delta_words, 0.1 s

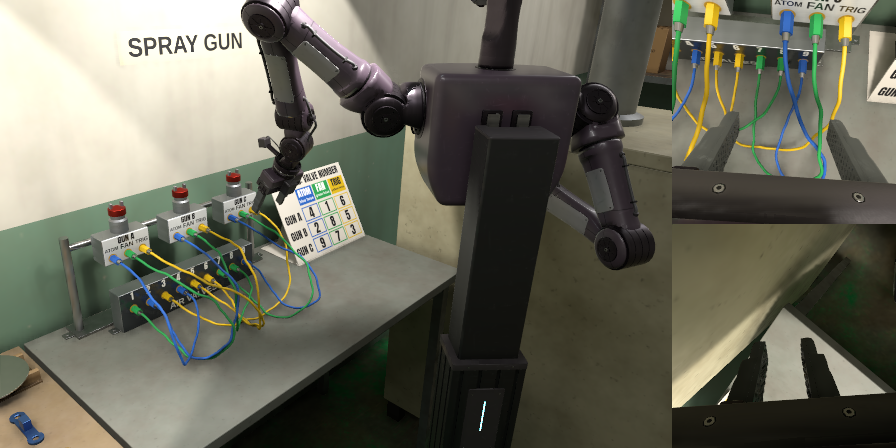R 484 631 1497, -9 89 44, -5 44 -90, 28. L -162 543 1379, -38 87 32, 65 0 76, 75. Base. Camera 846, 1 40 92, 100 -3 0

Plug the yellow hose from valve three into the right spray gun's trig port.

done
